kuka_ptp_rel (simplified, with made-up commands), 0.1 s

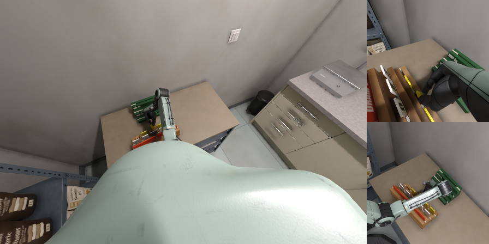R joints 6 24 80 31 -103 -32, 579 65 100, -48 12 -87, 69 67 -28, 0, tips 24 36 149, 27 56 144, 7 43 87, -12 40 81. Torso joints 786. Camera 92 -21 889, 46 -15 -87, -31 -95 0

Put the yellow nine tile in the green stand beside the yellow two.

PTP_REL {A1 -0.50, A2 1.86, A3 -2.86, A4 -0.39, A5 -1.12, A6 -3.81}
